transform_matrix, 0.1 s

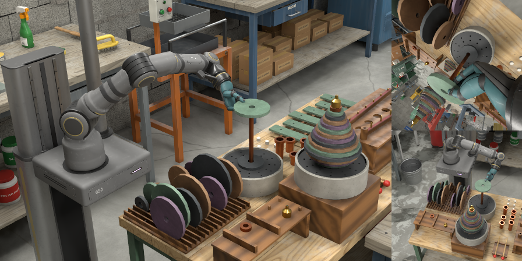R 411 382 264, 97 -21 16, 15 -3 -99, 6, tips 12 27 104, 16 45 105, 3 46 105. Base. Camera 1501 -949 1089, -62 63 -47, 73 68 -4
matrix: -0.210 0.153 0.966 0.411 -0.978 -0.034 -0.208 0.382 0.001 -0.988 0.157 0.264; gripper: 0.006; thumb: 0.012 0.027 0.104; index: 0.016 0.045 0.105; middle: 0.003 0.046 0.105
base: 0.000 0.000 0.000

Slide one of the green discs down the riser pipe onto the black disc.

matrix: -0.211 0.176 0.962 0.410 -0.978 -0.037 -0.207 0.381 -0.001 -0.984 0.180 0.248; gripper: 0.000; thumb: 0.014 0.048 0.096; index: 0.016 0.031 0.099; middle: 0.004 0.039 0.102
